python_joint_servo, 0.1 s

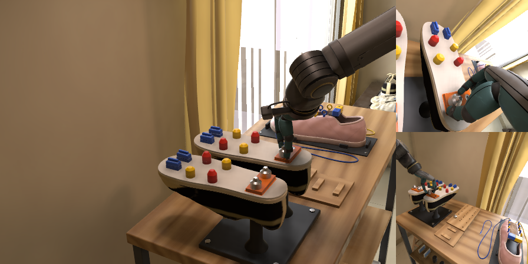R joints -19 15 8 106 -45 59 101, 482 93 181, 0 1 -100, 63 -78 0, 17, tips 14 19 105, 13 59 105, 5 37 55. Torso joints 583. Base. Camera 168 876 612, 50 -76 -42, -85 -53 -6
arm.servo_j([-0.325, 0.255, 0.136, 1.853, -0.792, 1.028, 1.768])
arm.gripper.move(0.017)
arm.move_thumb(0.014, 0.019, 0.105)
arm.move_index(0.013, 0.059, 0.105)
arm.move_middle(0.005, 0.037, 0.055)
torso.move(0.583)
base.move(0.000, 0.000, 0.000)

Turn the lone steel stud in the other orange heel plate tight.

arm.servo_j([-0.190, 0.081, 0.146, 2.074, -0.719, 0.546, 1.137])
arm.move_thumb(0.013, 0.019, 0.105)
arm.move_middle(0.005, 0.036, 0.061)
